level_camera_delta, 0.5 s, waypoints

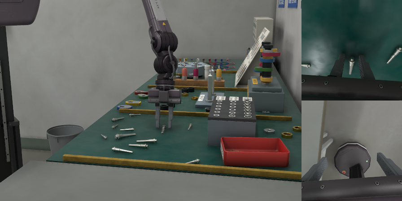R -489 307 808, 0 100 0, -99 0 -13, 110. L 42 390 1290, -4 97 -25, 99 0 -14, 30. Base. Camera 1311, 0 23 97, 100 1 0

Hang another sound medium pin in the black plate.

R500500500 L500500500500500500470 B500500500
